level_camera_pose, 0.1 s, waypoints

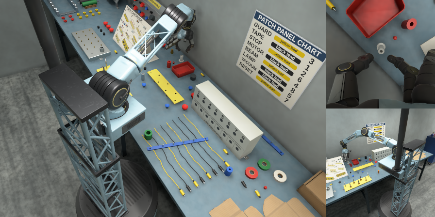R 220 1114 1560, 0 100 0, -99 0 15, 38, tips 0 -32 176, 30 123 159, 0 29 178, -30 123 159. Base. Camera 1228, 5 76 65, 100 -6 0
R555779640500600500401500515038t500500500i500500500m500500500r500500500 B500500500

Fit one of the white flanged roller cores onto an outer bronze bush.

R555782640500600501401500514038t500499500i500501498r500501498
